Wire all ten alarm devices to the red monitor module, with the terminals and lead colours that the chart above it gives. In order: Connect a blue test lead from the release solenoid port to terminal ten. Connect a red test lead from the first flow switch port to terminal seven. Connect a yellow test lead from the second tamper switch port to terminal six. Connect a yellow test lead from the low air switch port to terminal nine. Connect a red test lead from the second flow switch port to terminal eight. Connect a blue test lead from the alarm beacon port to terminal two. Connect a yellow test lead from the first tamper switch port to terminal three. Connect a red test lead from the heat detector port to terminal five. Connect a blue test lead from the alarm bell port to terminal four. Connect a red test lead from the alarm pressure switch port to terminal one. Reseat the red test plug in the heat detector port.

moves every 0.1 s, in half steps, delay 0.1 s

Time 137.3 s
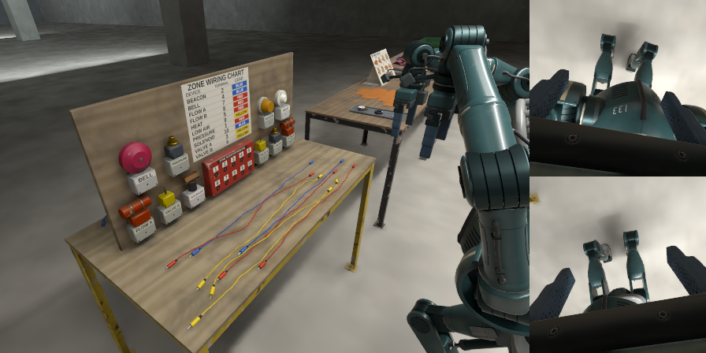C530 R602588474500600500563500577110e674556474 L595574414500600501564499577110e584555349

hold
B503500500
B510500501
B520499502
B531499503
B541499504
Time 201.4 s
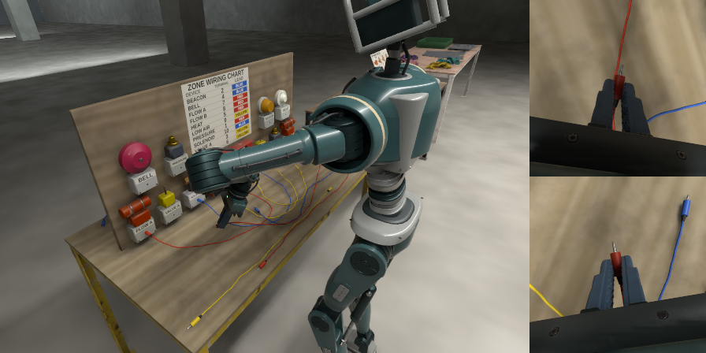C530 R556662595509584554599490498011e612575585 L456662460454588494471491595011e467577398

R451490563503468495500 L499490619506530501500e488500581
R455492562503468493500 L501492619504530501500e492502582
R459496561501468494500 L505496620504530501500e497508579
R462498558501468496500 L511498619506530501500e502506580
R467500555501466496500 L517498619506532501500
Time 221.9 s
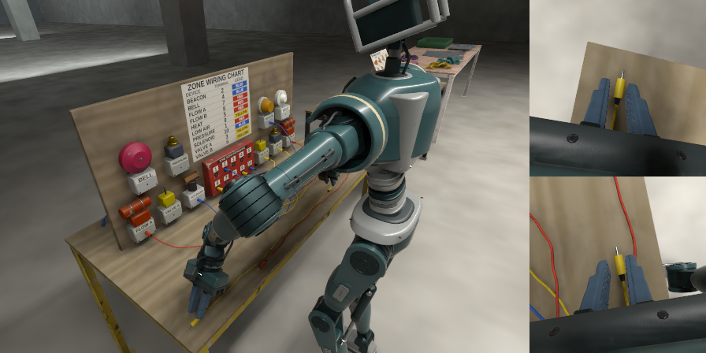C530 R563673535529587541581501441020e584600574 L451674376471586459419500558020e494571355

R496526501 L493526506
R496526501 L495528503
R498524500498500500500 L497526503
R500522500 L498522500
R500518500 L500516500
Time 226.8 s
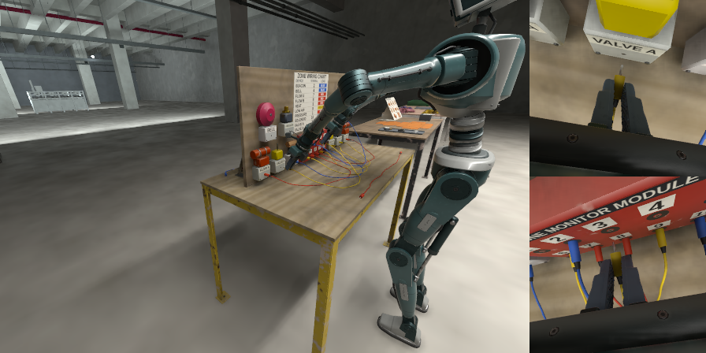C521 R583572566450584519565523572011e676497581 L527588505457586528567509574011e568497430

L498500501
R495500504497500499500 L493502505499500498500
R489498510497498497500 L488502508499500496500
R486498514 L487500511
R485498512 L487500511
R489500510 L487500511
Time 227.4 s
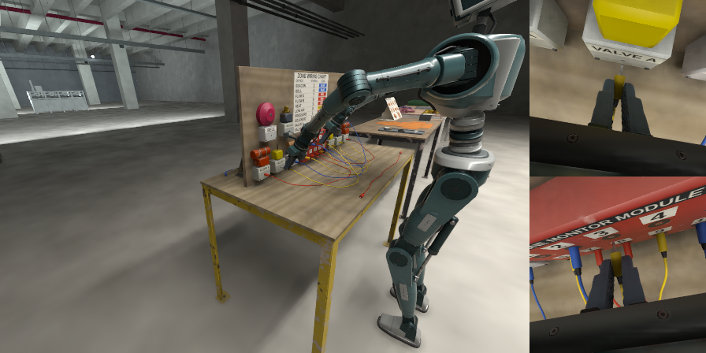C521 R581572569451585517565523572011e674497580 L524588507458587528567508574011e568498433

R491500510 L489500510
L492498507
R496500506
hold
hold
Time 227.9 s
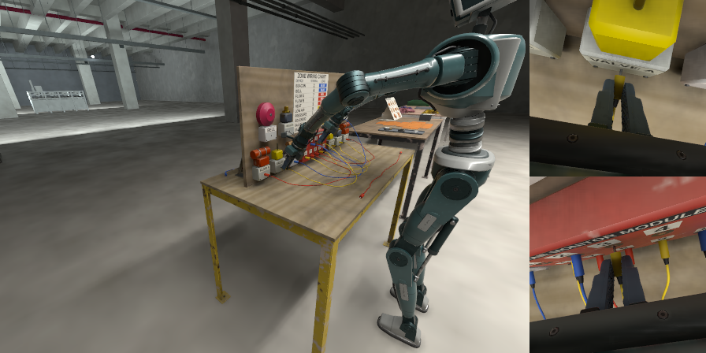C521 R579572570451585517565523572011e674497580 L523588508459587528567508574011e568498435

R493500509503502501500 L491498510501500502500
R484500516 L482498515501500504500
R479500520503502503500 L479498518503500503500
R476500523 L476500521504500505500
L481498517
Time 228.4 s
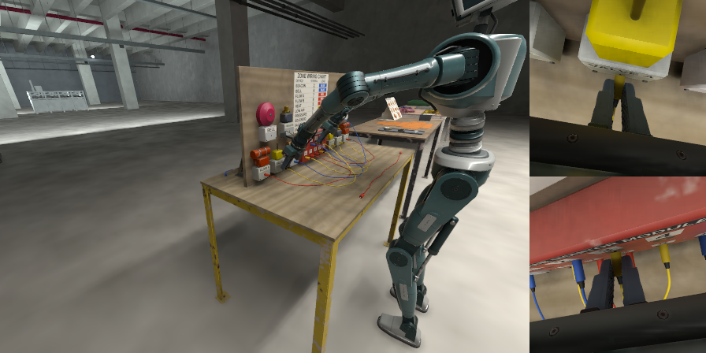C521 R578572571451585518565523572011e672498578 L521588509458587528567508574011e568499437

R483500519 L481498517
hold
hold
R493500509 L492498507503500501500
R502500499501500502500 L502498499
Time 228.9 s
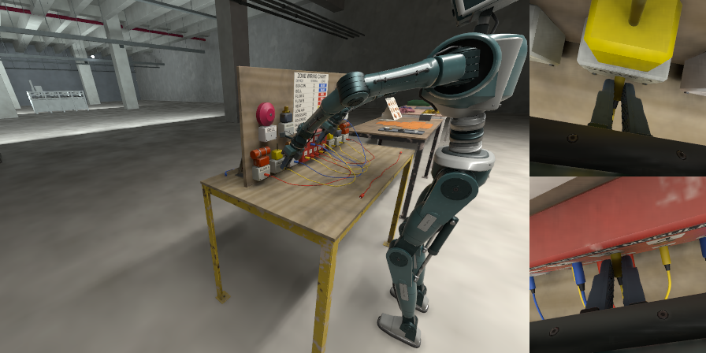C521 R577572571451586517565523572011e672498579 L521588509458587527567509574011e568499437

R504500499 L503498497502500499500
hold
L502498499500500500500
hold
hold
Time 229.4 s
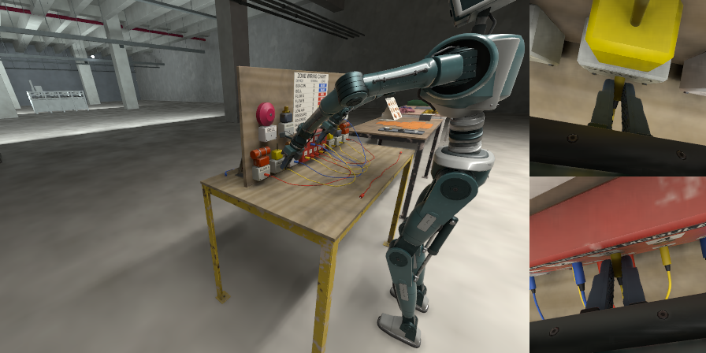C521 R577572571450585517565523572011e673498579 L521588509458587527567509574011e568498436

R502500499500500500513 L502498499500500500513
hold
hold
hold
R500500500
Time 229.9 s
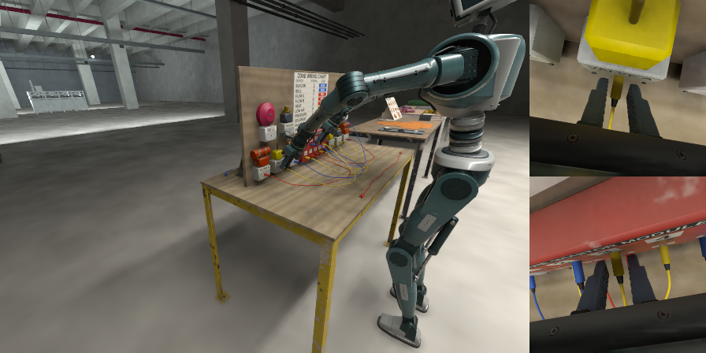C521 R578572571450585517565523572024e673498579 L522588509458587527567509574024e568498436

hold
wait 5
R502494499499502498500 L501496497500498500500
R508486497499506498496 L505490496500494500496e499486496
R528478495501512497500 L512480492502488499500
R552476492501518497500 L521474486502482499500
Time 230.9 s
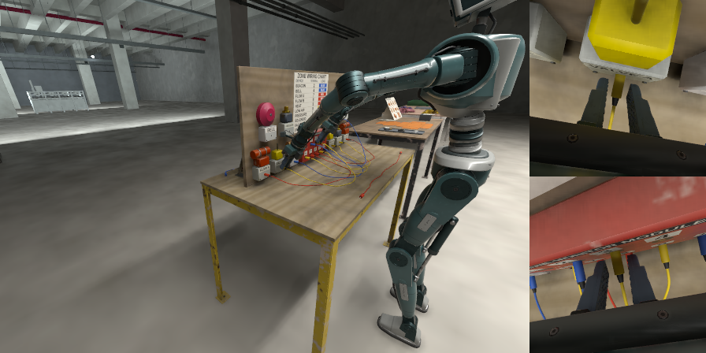C521 R579570570452586519567523570020e674496580 L522587509458587526565508576020e568496435

R580480487501524497500 L534474475502476499500
R598484485501528496500 L546478469502470499500
R610488482500530494500 L552482461503466501500
R612492486500530494500 L555482457501466502500
R613500496502530493500 L559484456500466500500
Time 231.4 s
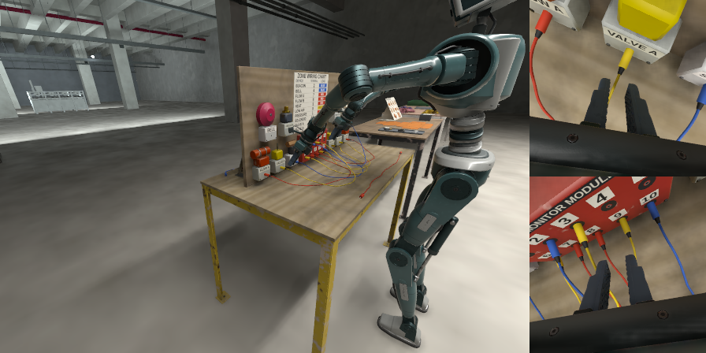C521 R602565567460587529582520553020e686491589 L533581501452586517544507590020e568494427

R611508510502532493500 L559486456502466499500
R612518524500532494500 L559492456502464499500
R612524530500532494500e563504522 L557496457502464499500
R612524535502532493500e564502520 L557502457502466499500
R609522534502532493500 L558508454502466499500
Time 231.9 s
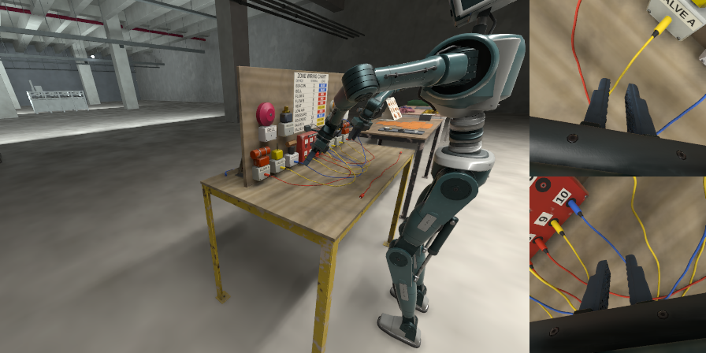C521 R631569572474588539595515528020e702492594 L548578490449586503514505599020e569495422

R609524534500532494500 L558512454501464502500
R611524533500532494500 L558512454501464502500
R610524536502532495500 L557512457502466499500
R609524534502530495500 L558512454502466499500e502512499
R611524533500530494500 L558512454502464499500
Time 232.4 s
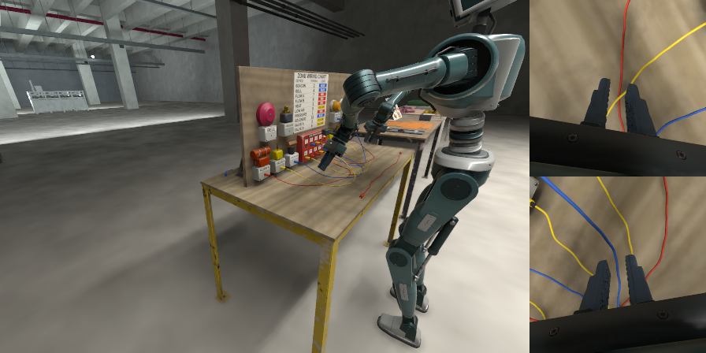C521 R660575581491588546599510500020e722494597 L563581478450586488483503598020e569499421

R611522533500532494500 L559512456502464499500
R611522533500532494500 L559512456502466499500
R611522531502532493500e578494485 L561512455502466499500
R611522531502532493500e576490482 L561512455503466501500
R609522532502532495500e581492476 L559512456503464501500
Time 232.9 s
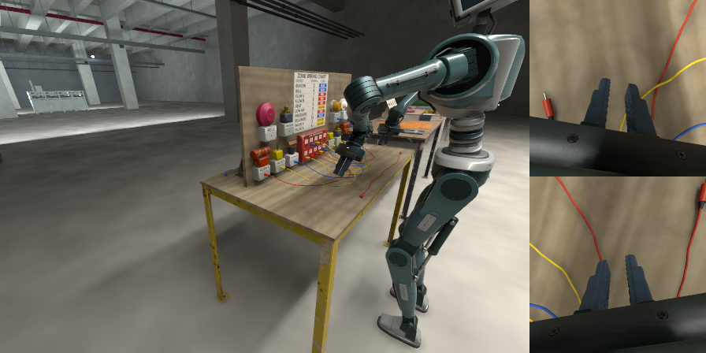C521 R689581590509588546596505472020e744494594 L579584466456586475453501588020e571504420

R609526532501530496500e580500468 L558516459500464500500
R604526529501530496500e569500467 L556520459500466500500
R595528528501528496500 L552524461502468499500
R581530525501524496500 L545524465502472499500
R559526517501518496500 L534520475502478499500
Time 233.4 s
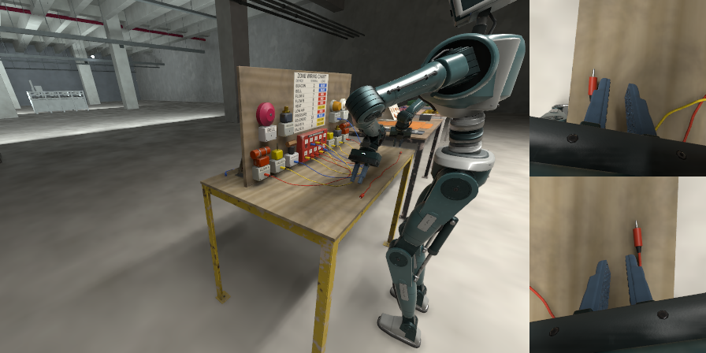C521 R715588598524588542585502448020e761493586 L593589455465587465429500570020e573511419

R537518510501512497500 L522514484500486500500
R517508505 L510506492
L503502497500498500500
hold
hold
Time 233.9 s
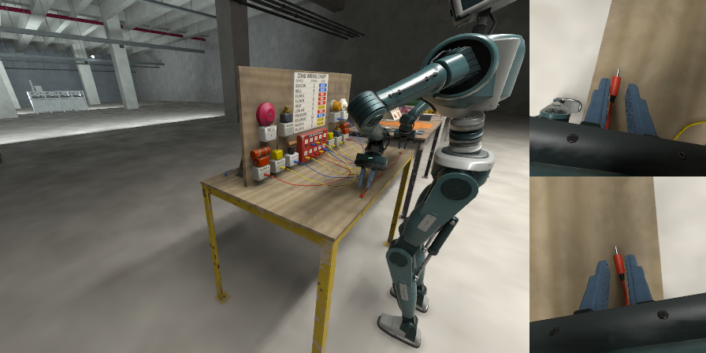C521 R722591600528587541581501442020e762493585 L597591452468587462423500563020e574512418

R498508501499500498500 L500510500
R498518501 L499520498
R498526501 L497526499
R498528501500498500500 L497528499
R498524501 L500526500
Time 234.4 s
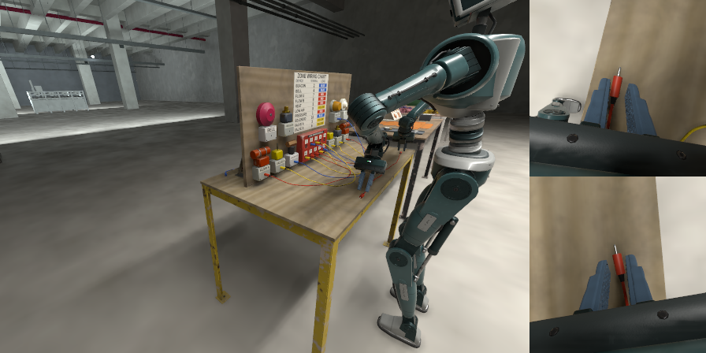C521 R721596600528587541582500442020e759495587 L597596452468587462423500564020e574514419

R501520502 L500522500
R500516500 L500516500
R500512500e497512499 L500512500
R500506500
hold
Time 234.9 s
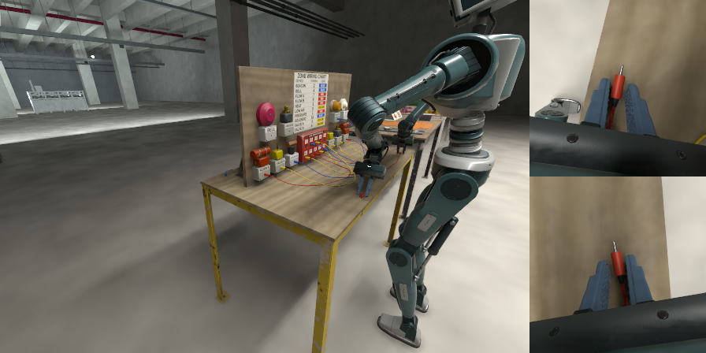C521 R721599600528587541582500443020e757497588 L597600452468587462423500564020e575516420

hold
R500500500500500500480 L498500501500500500480
hold
L500500500
hold
hold
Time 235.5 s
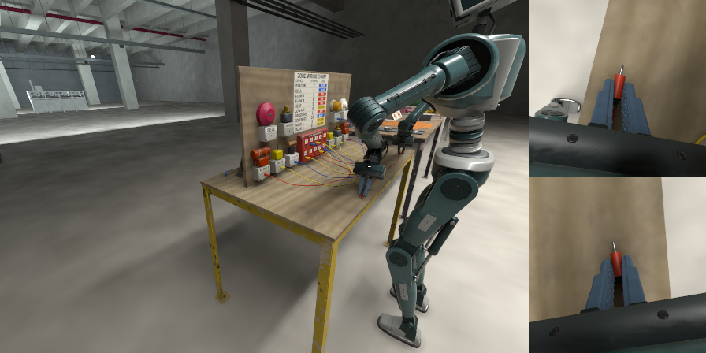C521 R722599600528587541582500443011e757497588 L597600452468587462423500564011e575516420

hold
R497490499500496500500 L501490504502506499500
R496476499501488497500 L503478508504512501500
R489460504501480496500 L500460519506522500500
R478448510501472496500 L497450535509530501500
R464442523501468496500 L491446560511534500500
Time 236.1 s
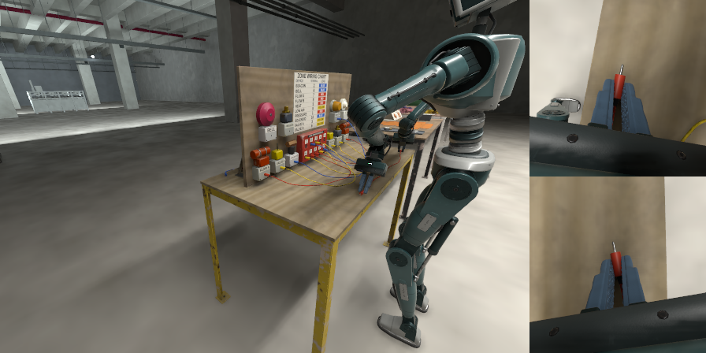C521 R720593601526586544587499451011e761494586 L597594455464588469431497572011e574513419

R451442536501468496500 L485448579511534500500
R441444544501470496500 L480450594511534500500e484474546
R438448547501472496500 L478454601509532501500
R436452548501474496500 L479458603509530501500
R436456548501476496500 L480462605509528501500
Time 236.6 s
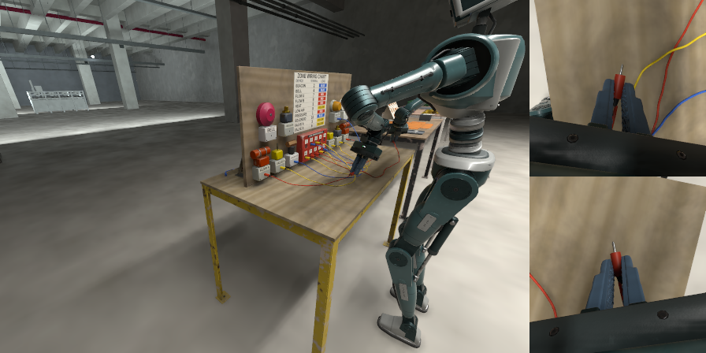C521 R706579610516585550597495477011e761491586 L593581477457590489455490589011e570507430

R436456546501476496500 L480462607509526501500
R437456545501476496500 L484462605509526501500
R439458543501476497500e469490515 L490462605509526501500
R440458540501476497500e471488514 L493462608508526499500
R439458538501476497500e471486514 L496464609508526499500
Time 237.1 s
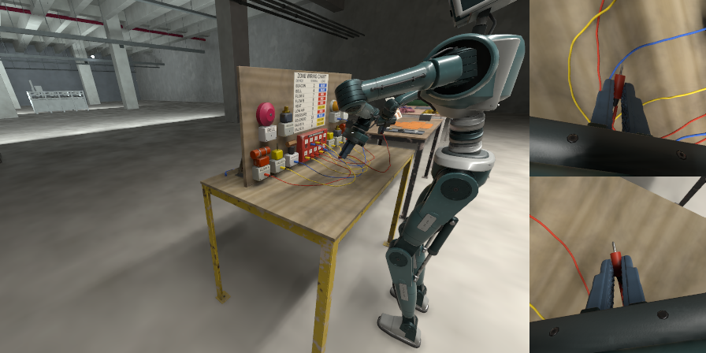C521 R690567622508584553600492498011e753489590 L589571505456590506477482596011e569502445

R441458538501476497500 L497466607509526501500
R443456537501476497500 L500468610509526501500
R444456534499476496500 L507478610509526501500
R445456532499474496500 L512484612511528500500
R447454529501474496500 L518490610511530500500
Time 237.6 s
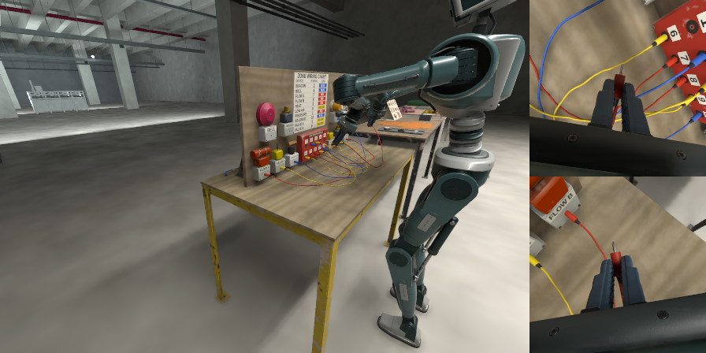C521 R675556631499584554597489520011e746486593 L589564534459588522500475597011e573499461

R450454526501474497500 L520492612511530500500
R452456525501472497500 L524496610511530500500
R455460524501470496500 L530500610511532500500
R458464519501470496500 L535506606511534500500
R461476516501470496500 L535514600513536500500
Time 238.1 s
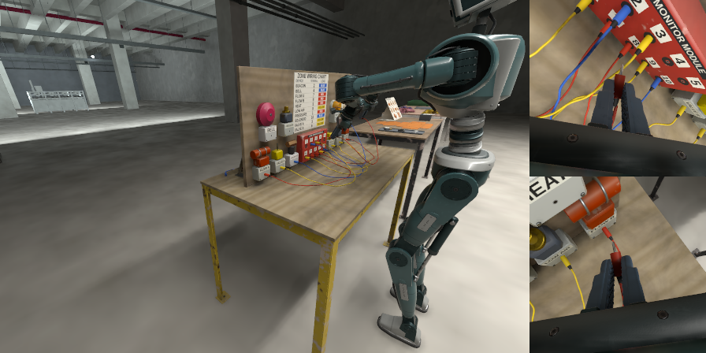C521 R662545638488584553589485544011e741484595 L596562563468585540526467591011e580500476

R465486514501468496500 L532522591513536500500
R470500512501468496500 L527530577511536500500
R474510511501468496500 L523534566511534502500
R479516512501472496500 L513536549511532500500
R481514513501478497500 L504532535509526501500
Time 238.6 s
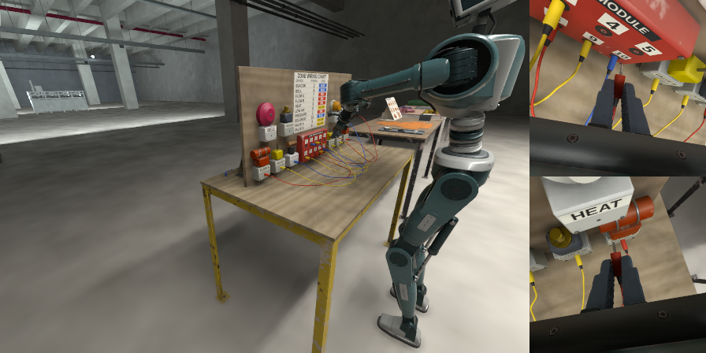C521 R654543641477585548572481567011e738484596 L603568584482580557553459574011e588505484

R484508510499486498500 L495522521506516500500
R489504506500494500500 L493512511
R495500504500498500500 L495504504
hold
hold
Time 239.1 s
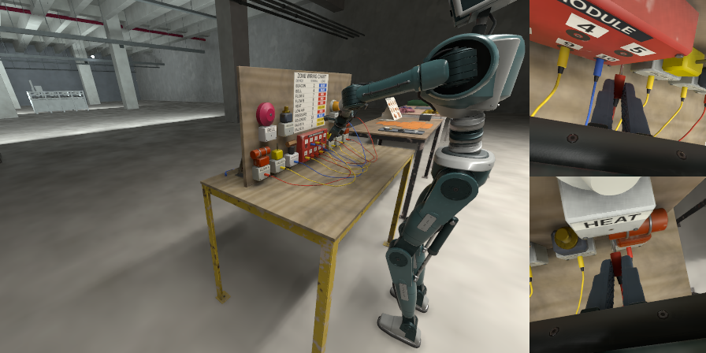C521 R651545643474585546566480573011e736484596 L602572588488578561560456567011e589507485

hold
R496500506 L495502504499502498500
R491498510 L488502508
R487498511 L485500512
R485500512 L485500512497500499500
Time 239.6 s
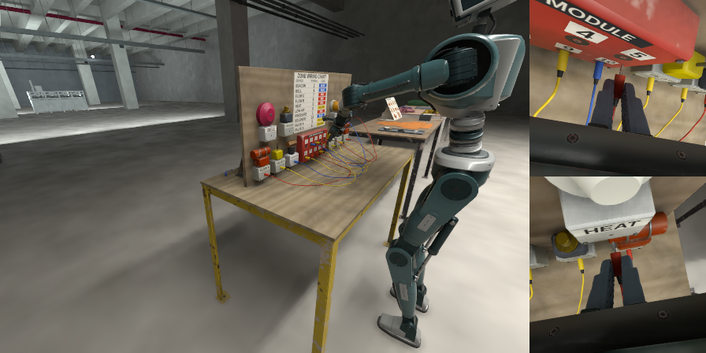C521 R649545645474585546566481573011e734484596 L600573589489578561560456567011e590507486

R487500511e480492503 L487500511
R491500510 L489500510
R493498505500500500500
hold
hold
